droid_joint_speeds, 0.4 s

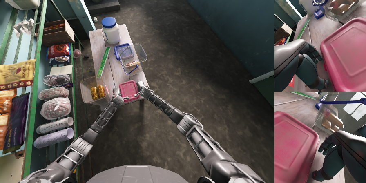R joints 31 11 -60 63 2 -38 49, 581 -18 468, 10 4 -99, 96 25 11, 54, tips 13 12 124, 21 81 125, 4 81 125, -12 82 122. L joints 6 14 -33 84 -23 -58 61, 519 177 468, 8 6 -99, -95 -31 -10, 55, tips 13 -11 124, 21 -81 125, 4 -81 125, -12 -82 122. Torso joints 173. Base. Head 0 69. Camera 216 0 1311, 36 0 -93, 0 -100 0

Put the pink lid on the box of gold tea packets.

[-0.01, -0.04, 0.00, -0.01, -0.04, -0.03, 0.02, 0.44, 0.005, 0.000, 0.002, 0.000, 0.000, 0.000, 0.000, 0.000, 0.000, 0.000, 0.000, 0.000, 0.02, -0.05, -0.02, -0.03, -0.03, -0.02, 0.01, 0.44, 0.005, -0.001, 0.002, 0.001, -0.002, 0.002, 0.000, 0.000, 0.000, 0.000, 0.000, 0.000, -0.001, 0.000, 0.000, 0.000, 0.00, 0.00]
